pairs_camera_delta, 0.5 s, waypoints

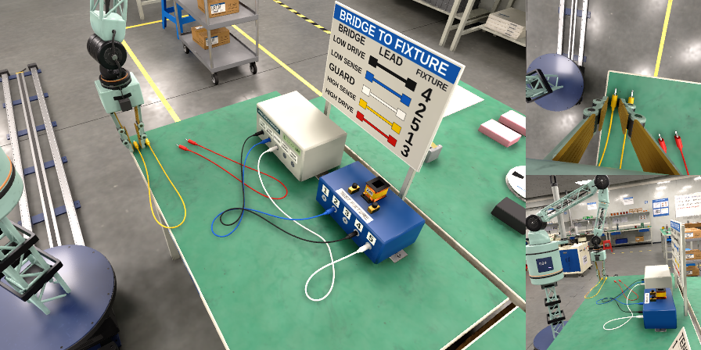R -448 -114 1268, -1 71 70, 87 -35 36, 28. Base. Camera 841, 1 -71 -71

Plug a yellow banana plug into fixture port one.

position x=+0 y=+0 z=+0 rotation rx=+0.0 ry=+0.1 rz=-0.1 grip=-28 | base forward=+0 left=+0 turn_left=+0.0
